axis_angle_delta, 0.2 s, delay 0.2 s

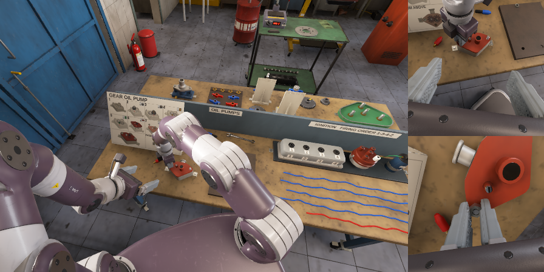R 511 4 66, 0 0 -100, -99 -12 0, 16. L 358 95 283, 45 -51 -73, -75 -66 -1, 94. Base. Camera 14 -21 906, 58 -18 -79, -30 -95 0

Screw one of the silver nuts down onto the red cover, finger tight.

right position: 0.0 0.0 -0.1; rotation: 0.00 0.00 -1.00 50.7; gripper: 0.9
left position: 0.0 0.0 0.0; rotation: 0.61 -0.79 -0.02 0.1
base: 0.0 0.0 0.0
